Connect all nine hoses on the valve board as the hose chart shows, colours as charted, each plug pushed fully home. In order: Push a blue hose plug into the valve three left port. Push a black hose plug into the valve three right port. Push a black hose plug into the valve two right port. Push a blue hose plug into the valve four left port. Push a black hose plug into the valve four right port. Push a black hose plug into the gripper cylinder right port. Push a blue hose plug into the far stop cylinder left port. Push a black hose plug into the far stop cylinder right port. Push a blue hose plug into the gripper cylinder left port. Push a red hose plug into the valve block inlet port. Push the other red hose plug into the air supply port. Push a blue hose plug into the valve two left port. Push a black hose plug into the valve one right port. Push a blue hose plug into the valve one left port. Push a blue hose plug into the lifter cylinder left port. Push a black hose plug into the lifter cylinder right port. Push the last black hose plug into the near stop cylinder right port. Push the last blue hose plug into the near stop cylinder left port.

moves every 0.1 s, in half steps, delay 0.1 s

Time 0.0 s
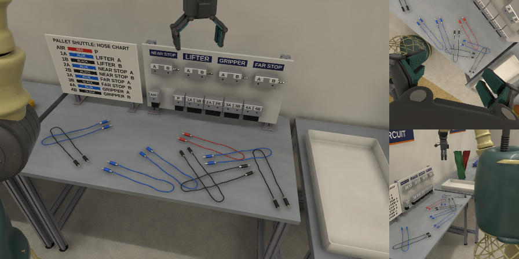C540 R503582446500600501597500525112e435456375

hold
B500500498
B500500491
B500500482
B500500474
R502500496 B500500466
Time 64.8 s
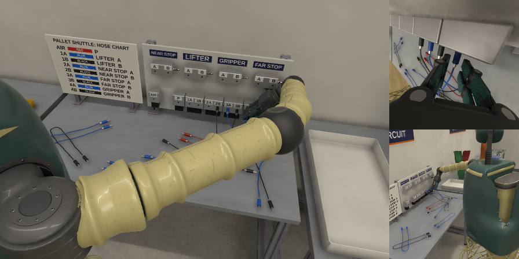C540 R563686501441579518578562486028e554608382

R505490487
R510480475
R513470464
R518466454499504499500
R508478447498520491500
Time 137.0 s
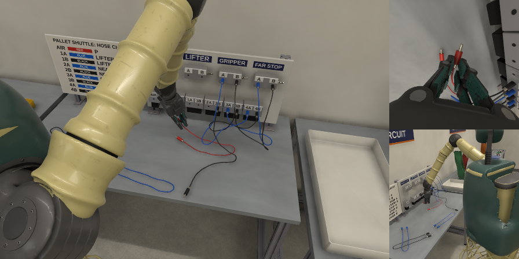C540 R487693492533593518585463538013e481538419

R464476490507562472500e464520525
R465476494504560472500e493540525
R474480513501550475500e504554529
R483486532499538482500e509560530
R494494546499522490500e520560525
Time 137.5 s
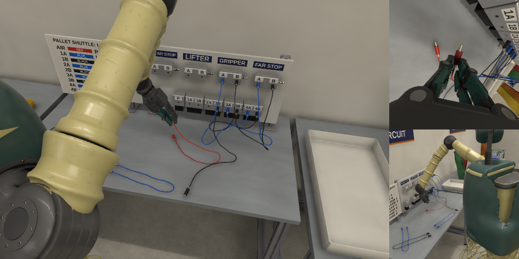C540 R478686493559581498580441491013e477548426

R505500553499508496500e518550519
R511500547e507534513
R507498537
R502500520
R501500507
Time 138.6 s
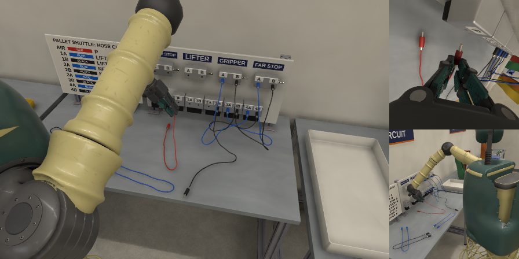C540 R479686505561579494578438487013e479557429

R501500518e515522505
R502502523e518526505
R502504520e515526505
R502500517e508518503
R502500514
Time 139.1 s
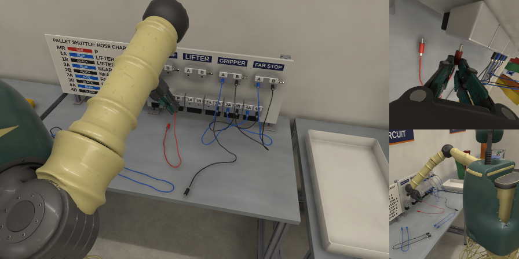C540 R479686510561579494578439487013e483563430

R504498516
R504500513
R501500510
hold
hold
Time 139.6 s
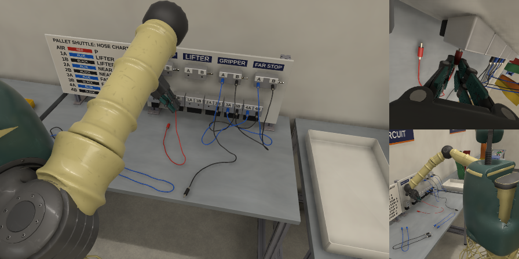C540 R480686513561579494578438486013e482564431

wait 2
R501500507
R501500516
R502500520
R503500521
R502500517
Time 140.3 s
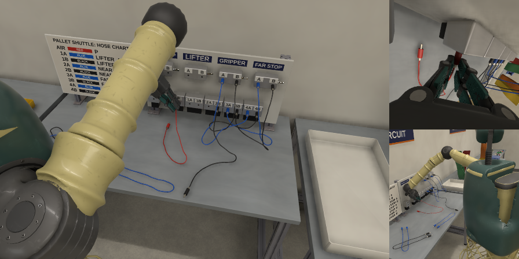C540 R480686515561579492578439486013e481566432

R502500511
R501500504
R500500497
R499500496
hold
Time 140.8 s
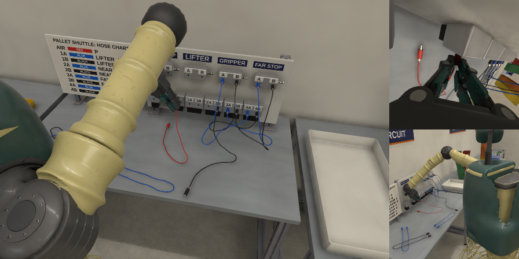C540 R480686515561579494578439486013e481565432

hold
R497500497500500500515
hold
hold
hold
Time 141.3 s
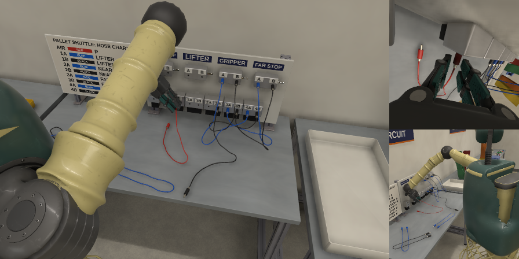C540 R480686514561579494578439486028e481565432

R496494496
R488486487e503486494
R477476475e503472489
R466466466501500501500e499458484
R463478469502502517500e526468478
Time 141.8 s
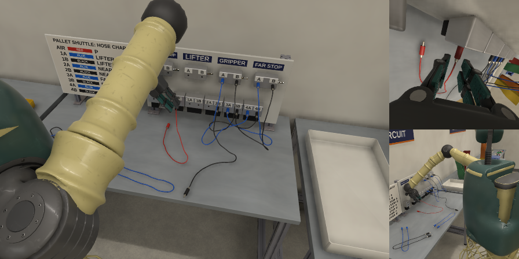C540 R476682510561579494578439486028e481559429

R464506479504506543500e579496468
R474534489506506560500e616530464
R485554498507506564500e632562460
R493566504506506554500e609578471
R500576506503504533500e567578487
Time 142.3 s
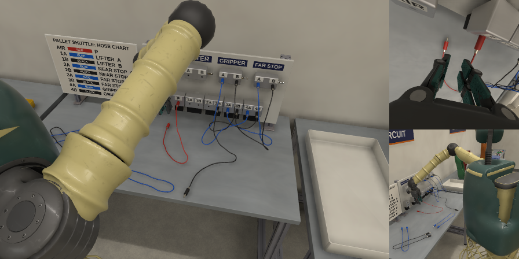C540 R469689507523597497595477480028e507568421

R504570504501500516500
R507554502
R506532500
hold
hold
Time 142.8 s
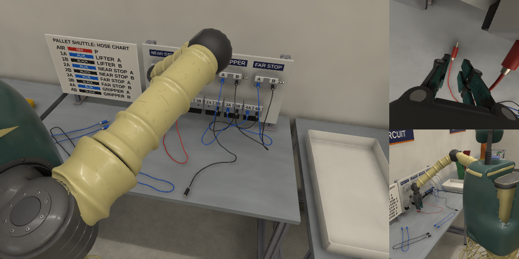C540 R470703507512599497597488480028e511577422

hold
hold
R500500500
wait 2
R500512500
R500526500
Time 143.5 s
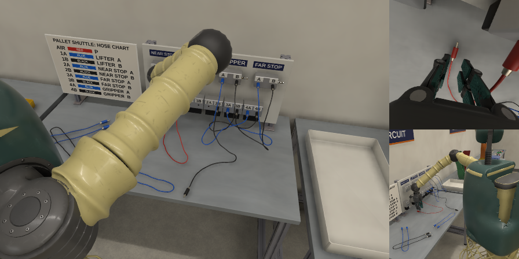C540 R470704507512599497597488480028e510578422

R500536500
R501538499e503530506
R500534497e503524503
R500526497501502501500e498516504
R499514499e499506501
